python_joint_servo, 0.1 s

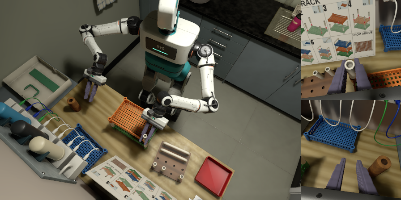R joints 78 58 -71 119 -131 79 62, 575 -261 187, 70 -4 -71, -4 -100 1, 28. L joints 67 32 -49 100 -141 89 43, 647 168 220, 71 -5 -70, -8 -100 0, 19. Torso joints 345. Base. Camera 862 312 1163, -42 -22 -88, -48 88 1
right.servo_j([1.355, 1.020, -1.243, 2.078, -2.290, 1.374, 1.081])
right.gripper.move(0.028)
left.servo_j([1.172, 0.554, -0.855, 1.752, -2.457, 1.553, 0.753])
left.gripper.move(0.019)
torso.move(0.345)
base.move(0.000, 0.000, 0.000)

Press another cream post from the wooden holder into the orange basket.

left.servo_j([1.154, 0.559, -0.862, 1.755, -2.468, 1.537, 0.758])
left.gripper.move(0.000)
